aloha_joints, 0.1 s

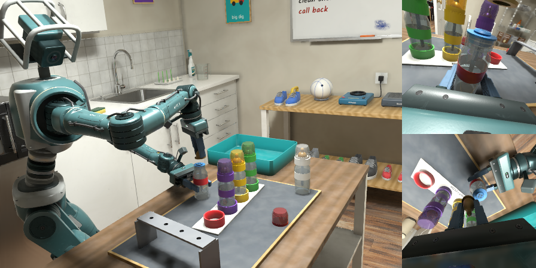R joints 85 67 -79 107 84 -91 36, 460 -331 996, 14 0 -99, -6 100 -1, 24. L joints 48 -12 -83 53 -31 4 -102, 469 -307 860, 32 -93 -19, -94 -33 1, 51. Torso joints 400. Base. Camera -1 -1432 1421, 38 88 -29, 91 -41 -8
[0.837, -0.202, -1.445, 0.934, -0.533, 0.064, -1.788, 0.46, 1.477, 1.167, -1.370, 1.869, 1.473, -1.583, 0.636, 0.22, 0.400, 0.000, 0.000, 0.000]

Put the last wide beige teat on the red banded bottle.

[0.837, -0.203, -1.445, 0.933, -0.533, 0.063, -1.788, 0.42, 1.465, 1.082, -1.369, 1.843, 1.451, -1.574, 0.658, 0.20, 0.400, 0.000, 0.000, 0.000]
